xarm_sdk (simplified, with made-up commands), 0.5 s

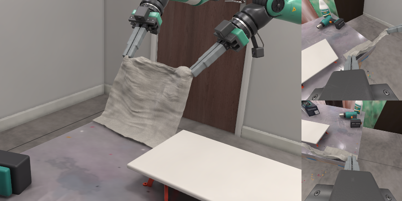R 283 -188 1073, 74 11 -67, 15 -99 0, 2. L 283 17 1072, 63 -42 -65, -55 -83 0, 2. Base. Camera 1075 455 1339, -76 -54 -36, -59 80 4
right.set_servo_cartesian([282.7, -188.4, 1072.7, 180.0, -48.3, 8.7])
right.set_gripper_position(19)
left.set_servo_cartesian([283.2, 17.3, 1071.8, -179.8, -49.1, -33.8])
left.set_gripper_position(20)
base.move(0.0, 0.0, 0.0)

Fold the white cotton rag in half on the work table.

right.set_servo_cartesian([290.9, -188.5, 1093.1, 180.0, -50.6, 6.6])
right.set_gripper_position(0)
left.set_servo_cartesian([291.3, 16.2, 1092.8, -180.3, -51.9, -32.3])
left.set_gripper_position(5)
base.move(-0.2, 0.2, 0.0)
